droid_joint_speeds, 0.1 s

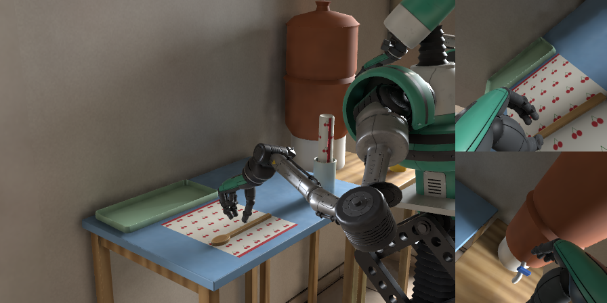R joints 71 102 -45 134 -95 69 -142, 404 -332 256, 0 0 -100, 100 0 0, 96, tips 15 -12 123, 21 106 124, 4 106 125, -13 107 122, -28 104 102. L joints -39 49 33 141 40 -62 27, 364 347 51, 5 0 -100, -100 -5 -5, 22, tips 15 -27 125, 24 -64 126, 6 -64 126, -10 -42 57, -22 -41 51. Torso joints 235. Base. Camera -579 1327 665, 67 -67 -31, -71 -70 -1

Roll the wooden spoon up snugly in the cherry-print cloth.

[0.00, 0.00, 0.00, 0.00, 0.00, 0.00, 0.00, 0.00, 0.000, 0.000, 0.000, 0.000, 0.000, 0.000, 0.000, 0.000, 0.000, 0.000, 0.000, 0.000, 0.000, 0.000, 0.000, 0.04, 0.02, 0.13, 0.07, 0.13, -0.14, 0.00, 0.61, 0.000, -0.014, 0.000, 0.000, 0.000, 0.000, 0.000, 0.000, 0.000, 0.000, 0.001, 0.038, 0.009, 0.011, 0.037, 0.000, 0.000, 0.000, 0.00]
